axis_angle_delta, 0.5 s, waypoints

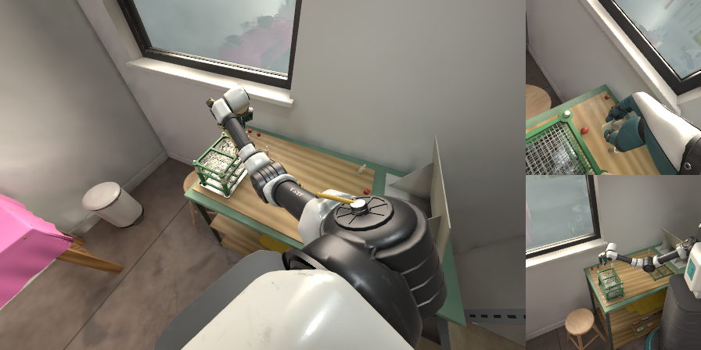R 631 -411 200, 0 0 -100, 75 -66 0, 11, tips 15 33 124, 24 59 125, 6 60 125, -10 43 56, -22 41 51. Base. Head -40 52. Camera 54 -53 705, 47 -40 -79, -64 -77 0

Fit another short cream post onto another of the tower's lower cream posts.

position: 4.2 7.5 2.1; rotation: 0.11 -0.01 0.99 2.6; gripper: 0.0; thumb: 0.2 1.6 -0.5; index: -0.2 -0.8 -0.3; middle: 0.0 -0.8 -0.3; ring: 0.0 -0.1 0.1; little: 0.1 -0.1 0.1
base: 0.0 0.0 0.0
